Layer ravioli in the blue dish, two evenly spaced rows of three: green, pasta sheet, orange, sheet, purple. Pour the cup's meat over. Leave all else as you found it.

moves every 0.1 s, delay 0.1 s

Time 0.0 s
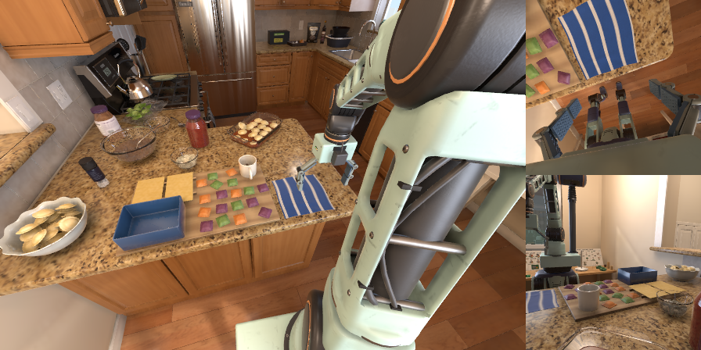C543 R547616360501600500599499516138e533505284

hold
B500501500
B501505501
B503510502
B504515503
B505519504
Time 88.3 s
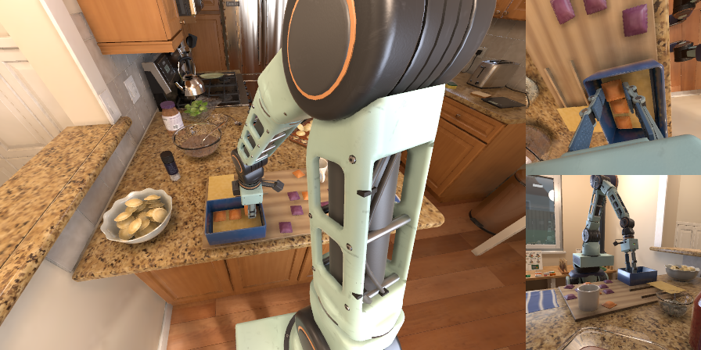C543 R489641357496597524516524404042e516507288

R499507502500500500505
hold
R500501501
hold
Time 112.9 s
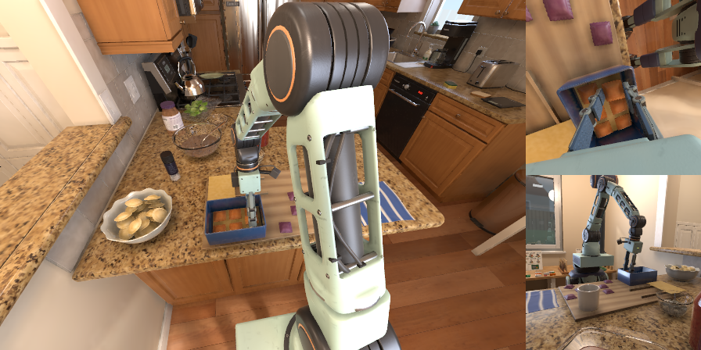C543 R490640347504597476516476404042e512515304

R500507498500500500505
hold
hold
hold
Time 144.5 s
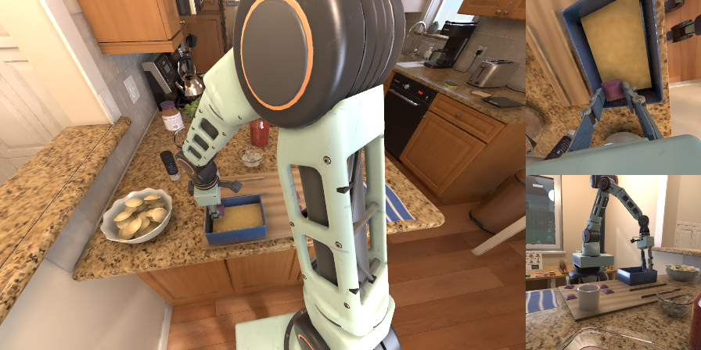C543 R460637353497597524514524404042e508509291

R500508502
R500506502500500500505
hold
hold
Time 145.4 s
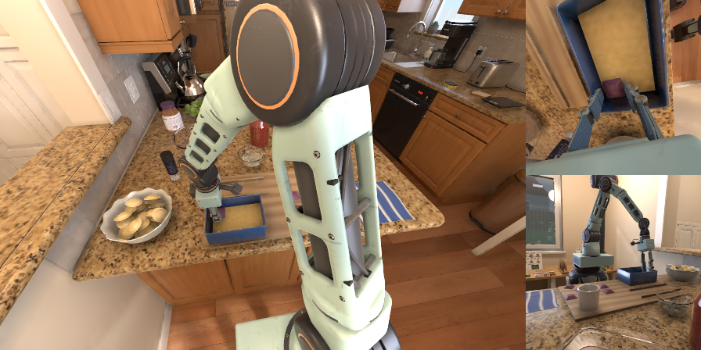C543 R460639354497597524514524404047e507511294

R509467494
R518465495498501500500
R532477501496501500500
R543492507495501500500
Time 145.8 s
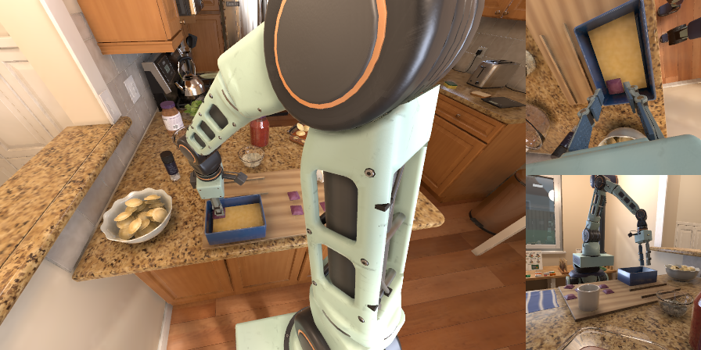C543 R464627352497597523514524404047e514506285

R550501511495502499500
R551503512495502499500
R551504512495501499500
R551504512495501499509
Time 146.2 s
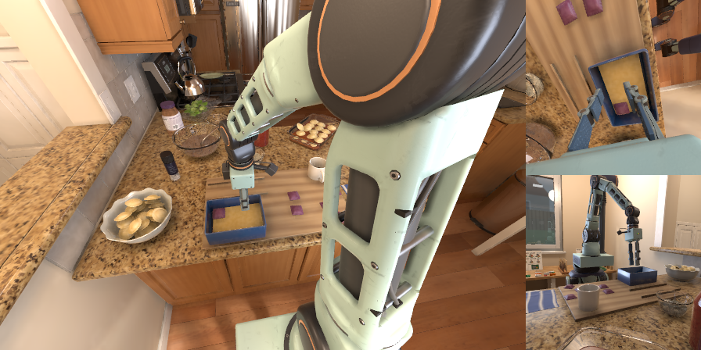C543 R484626355498599516512516402047e520505283

R550505511495502499500
R549508511495502499500
R548512511496501499500
R548516511496501499500
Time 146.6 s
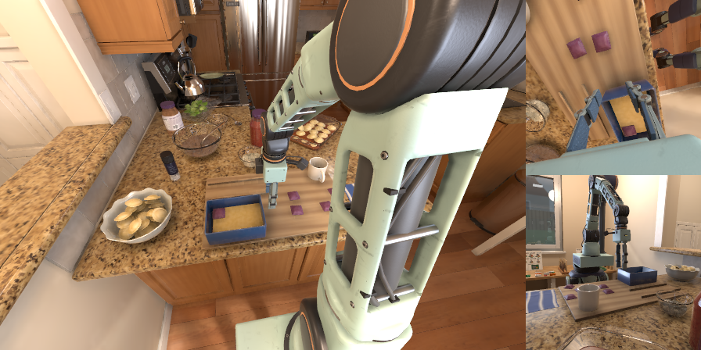C543 R509629361499600508509508401056e524506287

R544518509496501499500
R541519509496501499500
R531519507497501499500
R522520504498501499500
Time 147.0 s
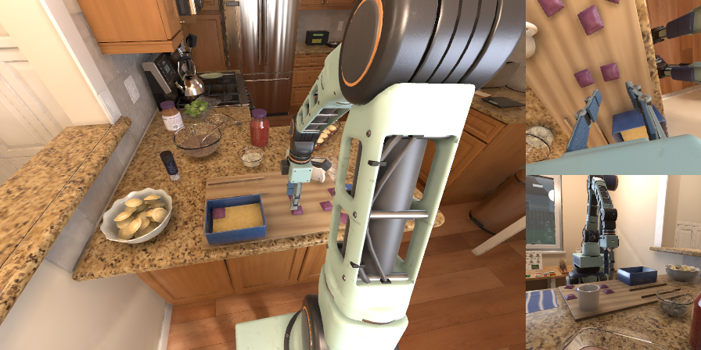C543 R527637365499600501508501400056e529509297

R511517502
R505513501
R501507500
hold
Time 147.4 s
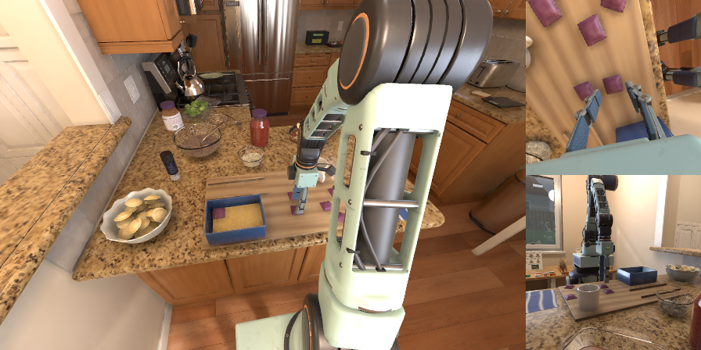C543 R532643366500600500508500400056e531513303

hold
hold
R500505500
R501511500
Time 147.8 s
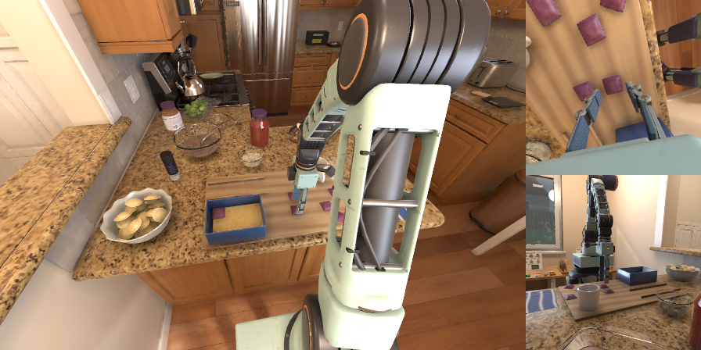C543 R532644366500600500508500400056e531513303

R501513499
R500511499
R500509499e503503506
R500508500e503503506
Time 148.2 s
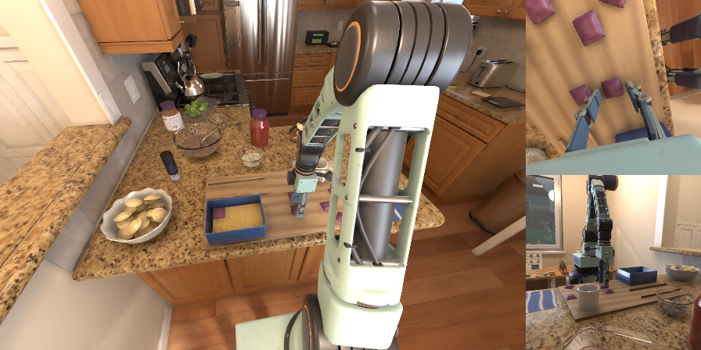C543 R532649365500600500508500400056e531514306

R500506501e502502504
R499504500
hold
R500501500
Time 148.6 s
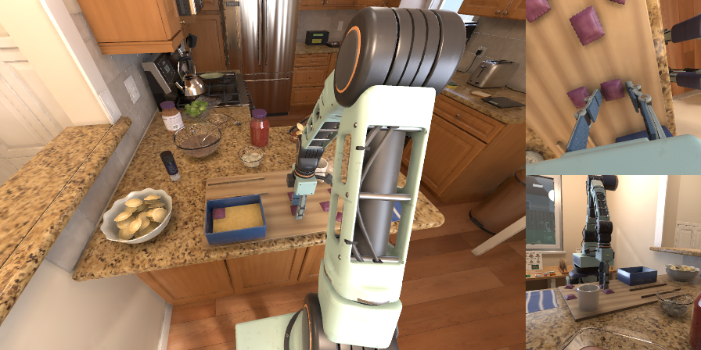C543 R532651365500600500508500400056e532516308

R500501500500501500484
hold
hold
hold
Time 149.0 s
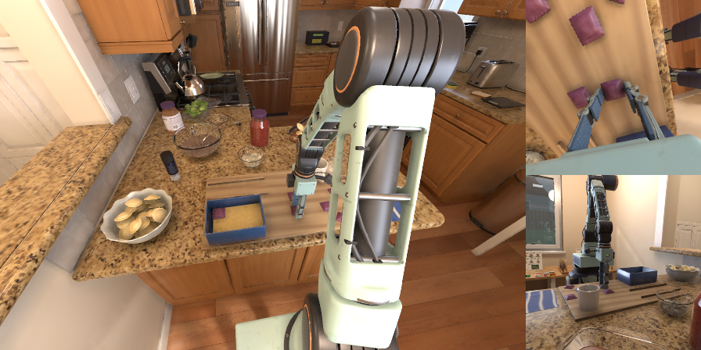C543 R532651366500600501507501400048e532515308

hold
hold
R499489499
R497477499500499500500
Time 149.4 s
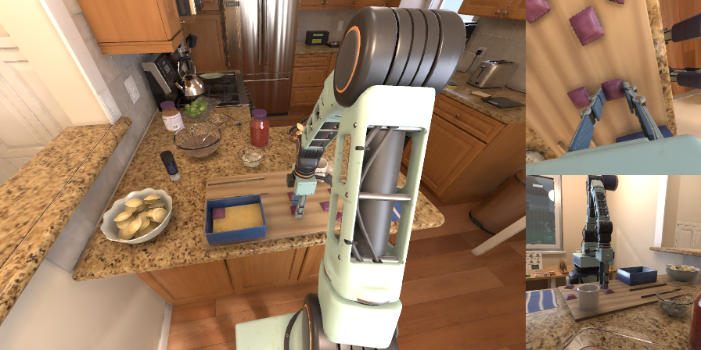C543 R532651365500600500507500400042e532515308

R485467497502499500500
R472464494503499500500
R462466491504499500500
R457472490505498501500
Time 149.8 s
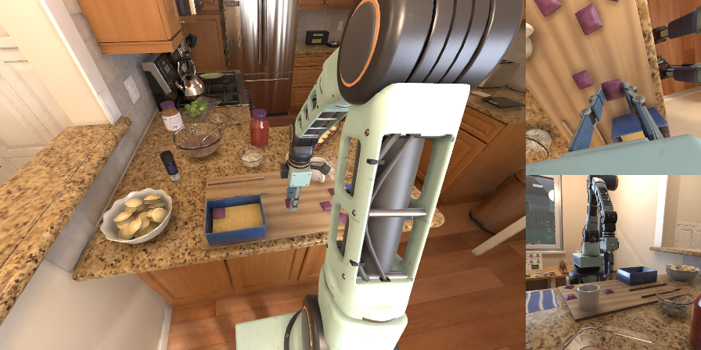C543 R526639364500600503508503400042e529510297

R452477489505498501500
R450481488506498501500
R449486488506498501500
R448490488506498501500
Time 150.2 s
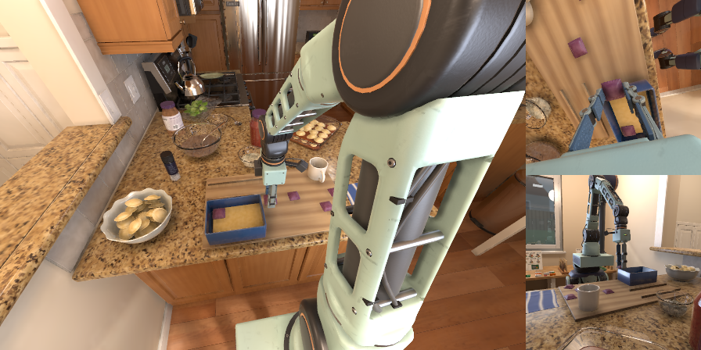C543 R503627358499599513511513401042e524505284

R449493488505498501500
R452496489505498501500
R461501492505499501500
R469506495504499501500
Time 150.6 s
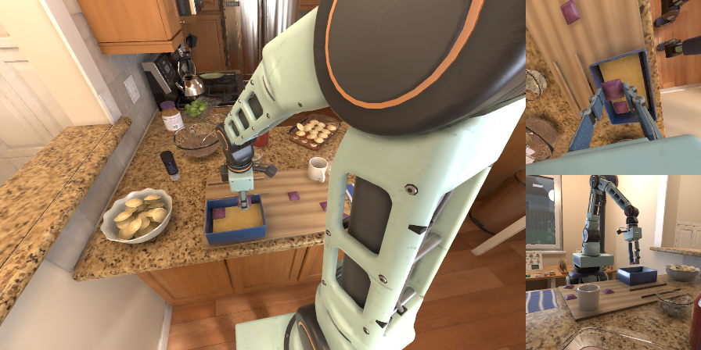C543 R481625354498598521513522403042e520504279

R482510499
R493512501
R498508501
hold
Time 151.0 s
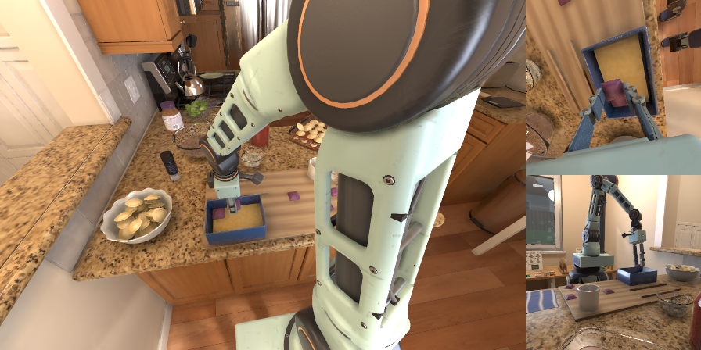C543 R475629353497597524514524404042e517505282

hold
hold
hold
R500507503500499500500
R499515504
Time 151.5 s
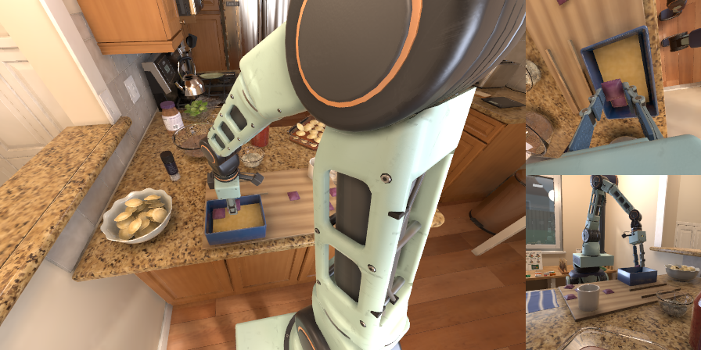C543 R475629353497597524514524404042e517505283

R499518505500499500500
R499516504
R499513503
R499511502e499504510
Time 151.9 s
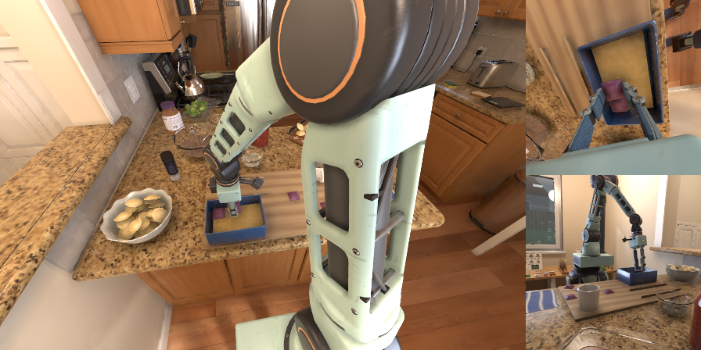C543 R474636355496597524515524404042e514507288

R499508501
R500505501500500500505
R499503501
hold
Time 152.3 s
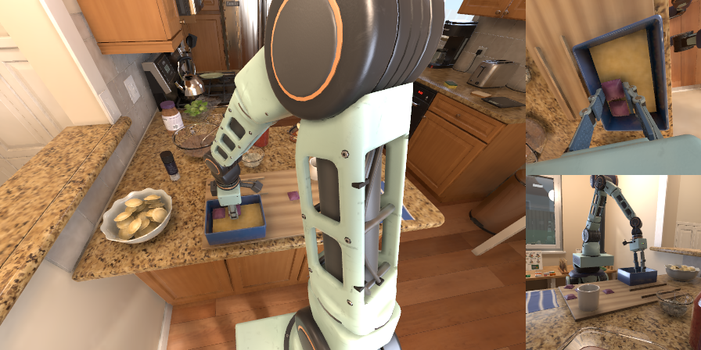C543 R474639356496597524515524404044e514509292

hold
hold
hold
R501489497
R503477495
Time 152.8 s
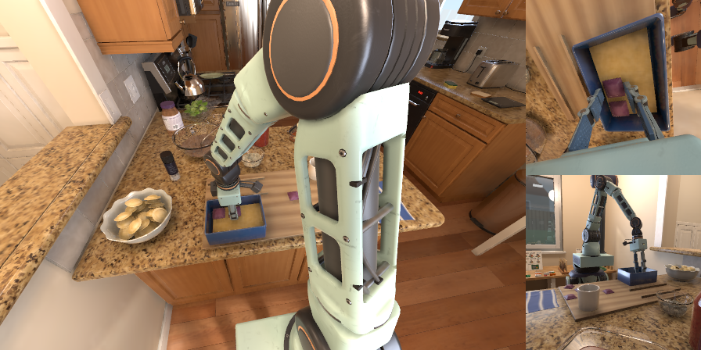C543 R474639356497597524515524404047e513509292

R509466496499499500500
R518465501498499500500
R531478512496499500500
R541494521495499499500
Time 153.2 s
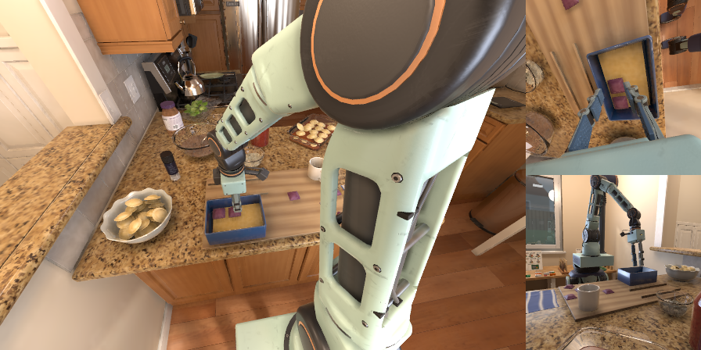C543 R478627355496597523516523404047e519505282

R546503526494500499500
R546505526494500499509
R546507526495499499500
R546510526495499498500
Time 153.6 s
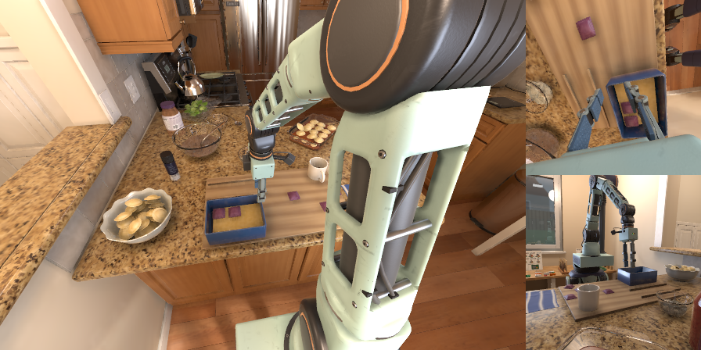C543 R499627366497599513517514402053e523506288

R545514525495499498500
R543516524495499499500
R541517523496499499500
R537517521496500499500
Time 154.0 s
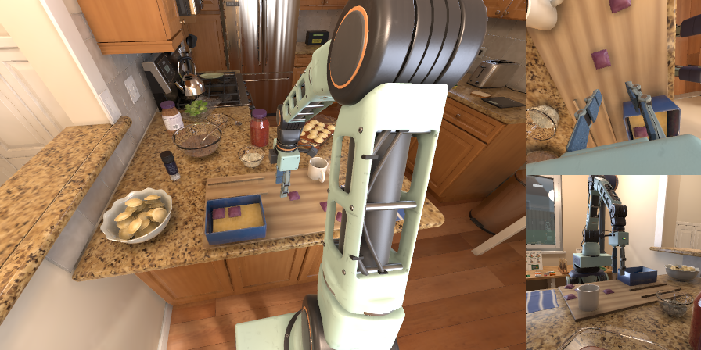C543 R519633377498600505519505402056e528512301

R530519517497500499500
R521520512498500499500
R511517506
R505513502
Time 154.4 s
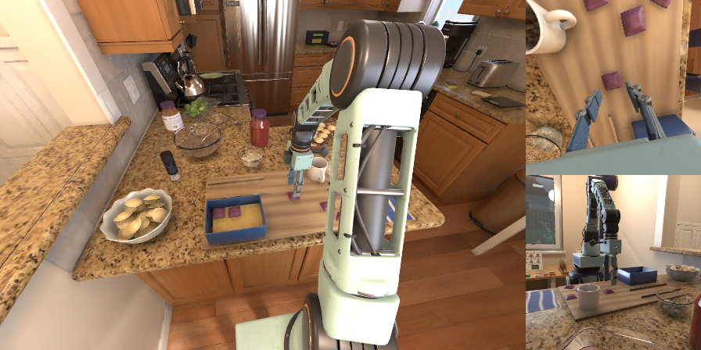C543 R530640383499600500520500402056e532519313

R502507501
R500502500
hold
hold
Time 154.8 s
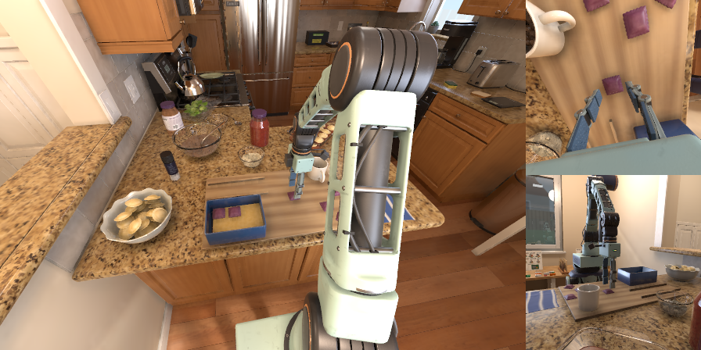C543 R531643384500600500519500402056e533520315

hold
R500506500
R501511500
R501513500
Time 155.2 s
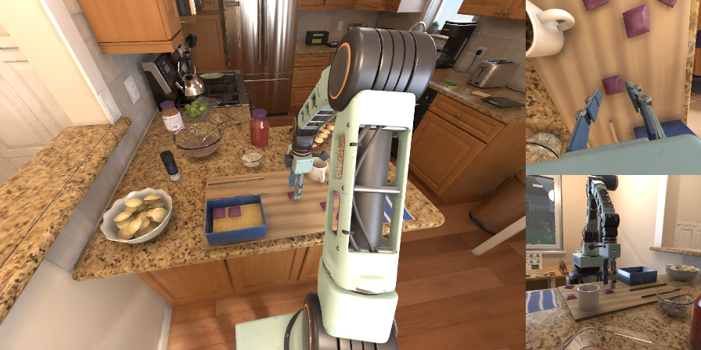C543 R531644384500600500519500402056e533520315

R500511500
R500509499
R500508500e503503504
R500506500e503503504
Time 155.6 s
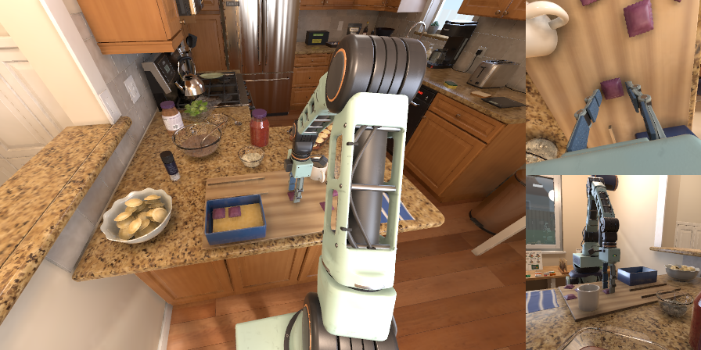C543 R531650383500600500519500402056e533522318

R500504500e502502502
R500502500
hold
hold
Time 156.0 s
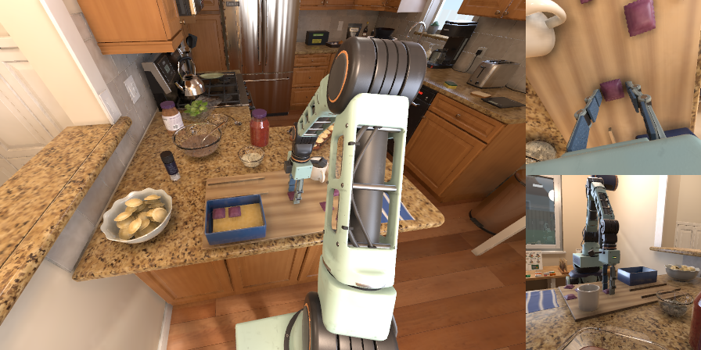C543 R531651384500600500519501402056e534523319

R500501500500500500490
R500501500500500500490
R500501500500500500484
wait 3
R500501501
hold
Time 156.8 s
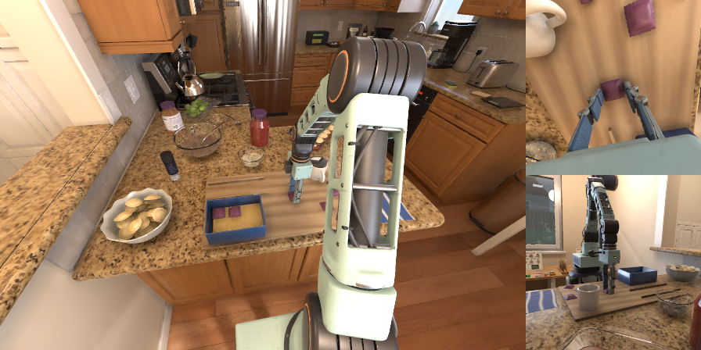C543 R531651384500600500519500402044e534523319

hold
hold
R499489500
R496475498
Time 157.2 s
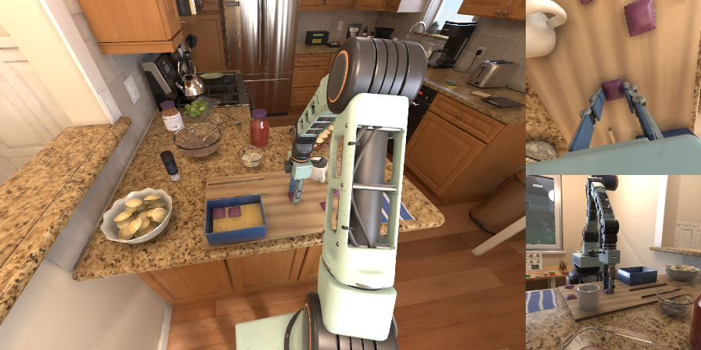C543 R531651384500600500519500402042e534523319

R484466490502500500500
R472466481504500501500
R463469474506501501500
R460474471507501501500
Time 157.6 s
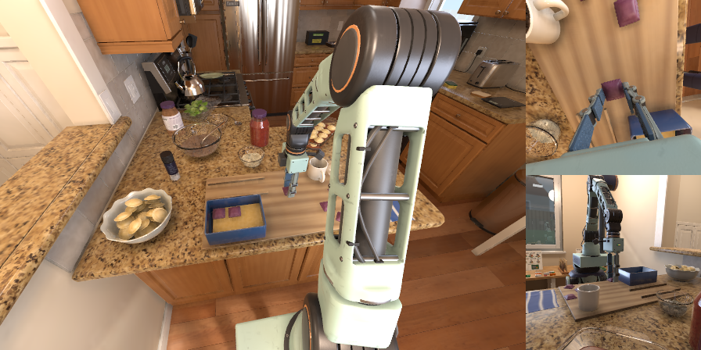C543 R525639379499600504519504402042e531515308

R458478470506501501500
R456480470506501502500
R456483470506501502500
R459487471506501501500
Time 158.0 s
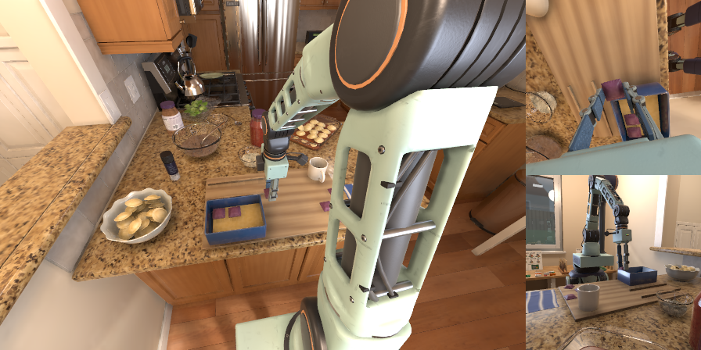C543 R504627365497599516517516403042e525507289

R464495476505501501500
R471502482504501501500
R482509491502500501500
R492511498501500501500
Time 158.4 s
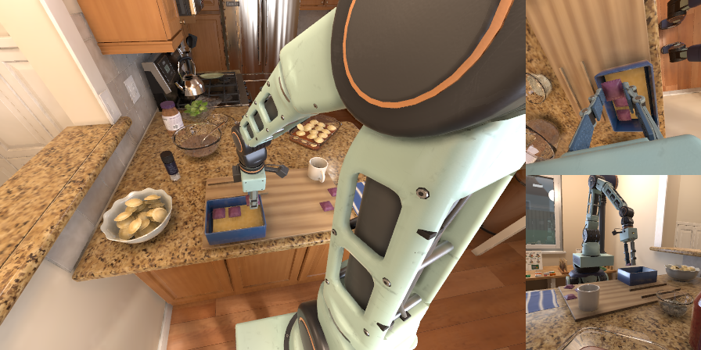C543 R491626356497597523516523404042e522504278

R497508501
R500503501
hold
hold
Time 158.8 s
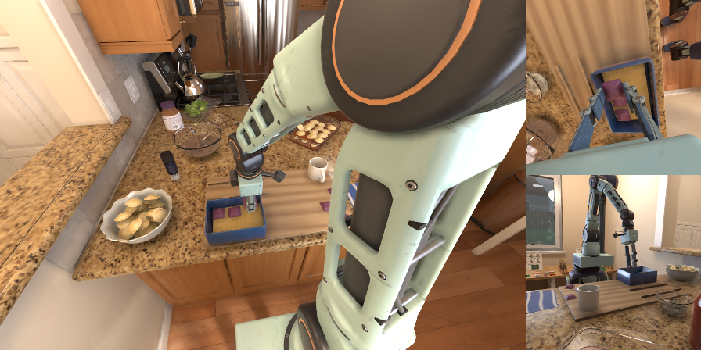C543 R489629356496597524516525404042e521504280

R500500500
hold
R500501500
R499508502
R499515504
R499518504
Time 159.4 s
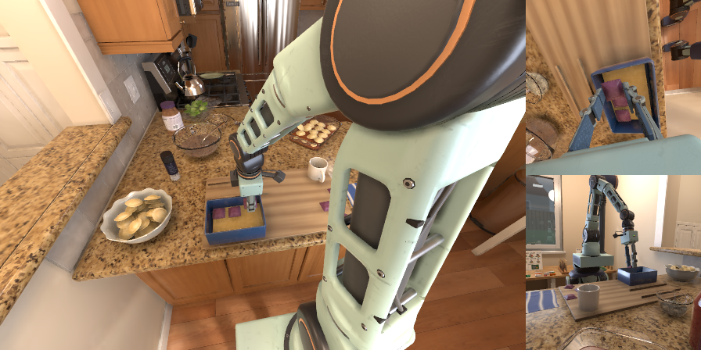C543 R488630356496597524516525404042e521505281

R500516504
R500513503
R499511502
R499508502
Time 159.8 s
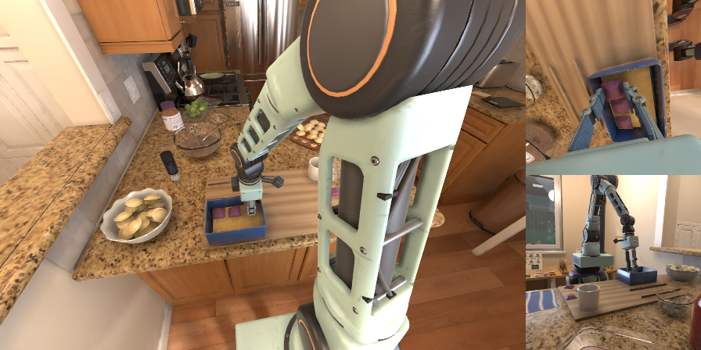C543 R488637358496597524515524404042e519507288

R500505501500500500505
R500503501
R500501500
hold
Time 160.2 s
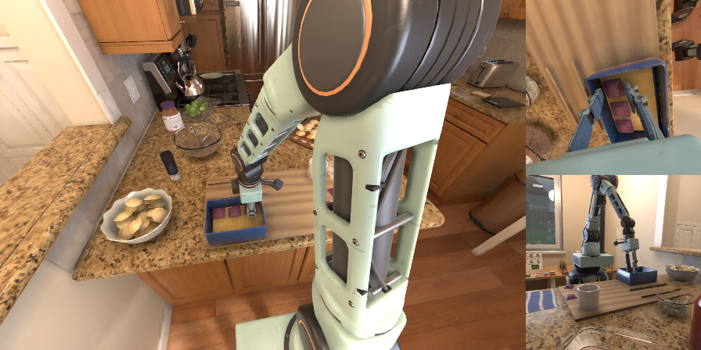C543 R488640358496597524516524404047e518507290

hold
hold
R500489498
R502477495
R510467493499500500500
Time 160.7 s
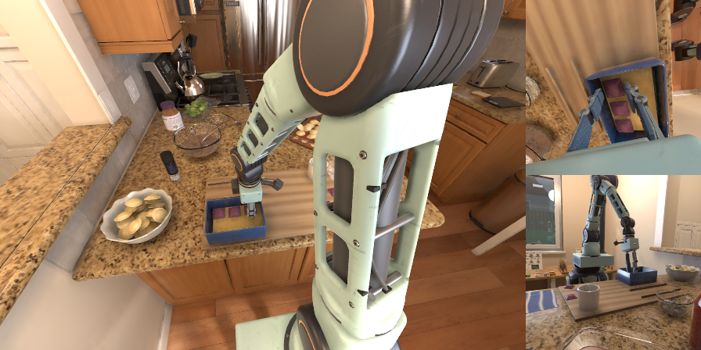C543 R488638358496597524516524404047e519507288

R519467495498499499500
R533480502497499499500
R545497508496499499500
R550507511495499499500
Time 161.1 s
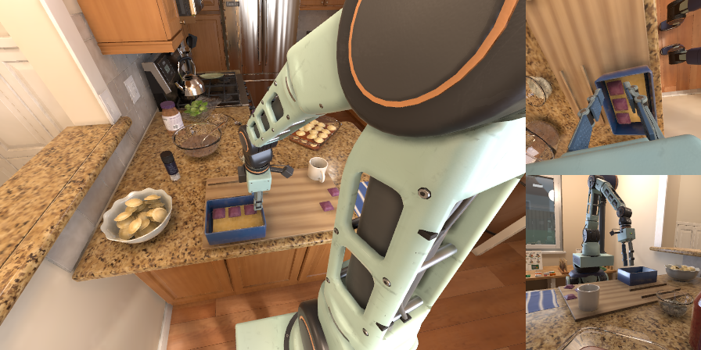C543 R494626356496597523517523404047e524504278

R551509511495499499500
R551510511495498499500
R550510511496498499509
R551511511496499498500
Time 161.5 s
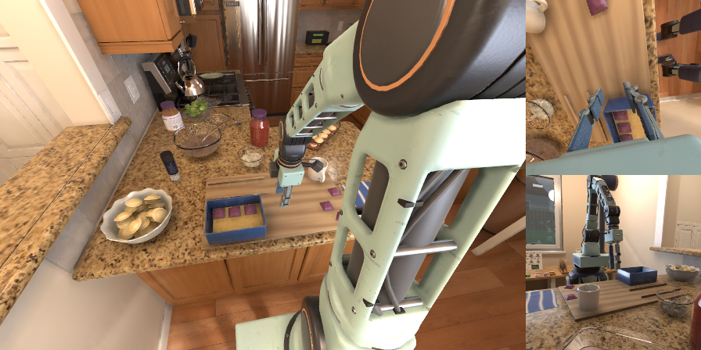C543 R518629361497599514519515403047e527505284

R550510510495499498500e517508523
R550510511495499498500
R551510511496499499500
R547510510496498499500
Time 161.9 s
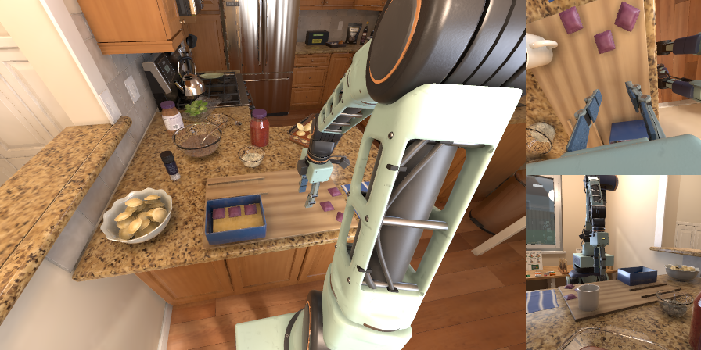C543 R540634365499600507521507402056e534509294

R544510509497499498500
R535513507497499498500
R525515505
R514515503
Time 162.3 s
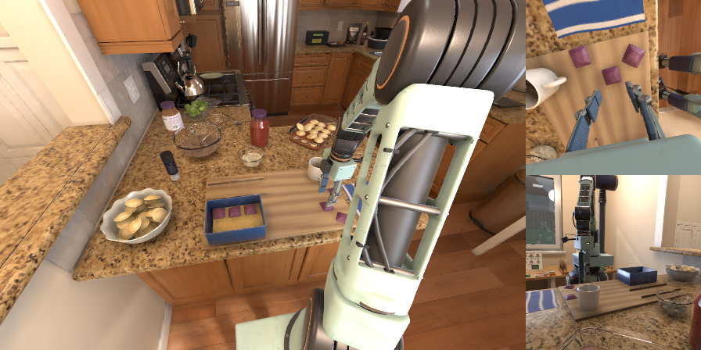C543 R559638369500600501523501403056e541514303

R506512501500500499500
R501507500
R499502501500500500500
hold
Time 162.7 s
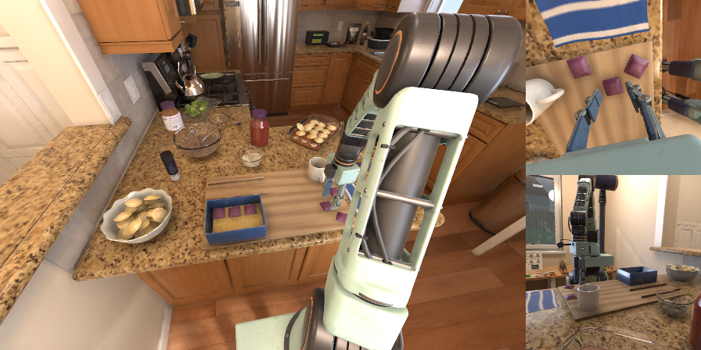C543 R563644370500600500523500403056e544516307

hold
hold
R499505500
R498511500
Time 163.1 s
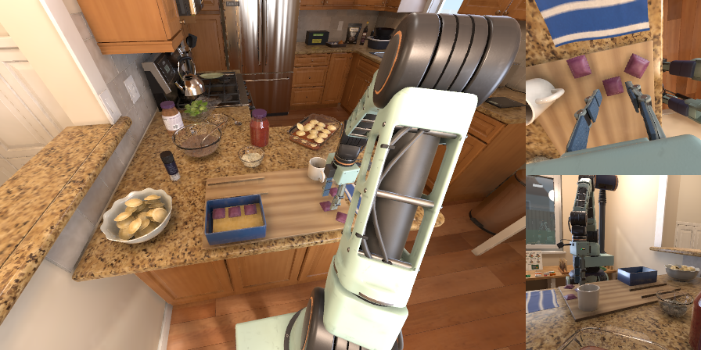C543 R563644370500600500523500403056e544517307

R498513499
R499512499
R500509500
R500507500
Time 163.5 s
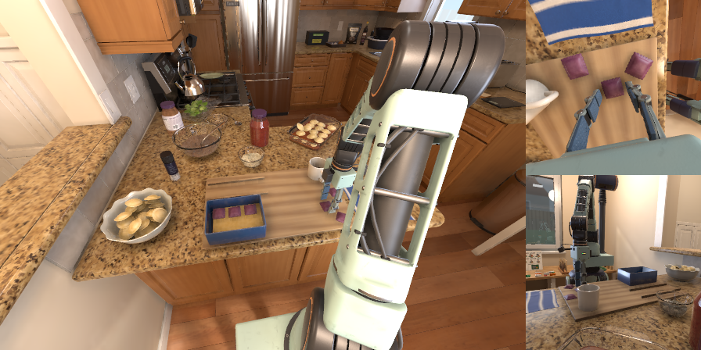C543 R562649370500600500523500403056e544518310

R500506500
R500505500
hold
hold
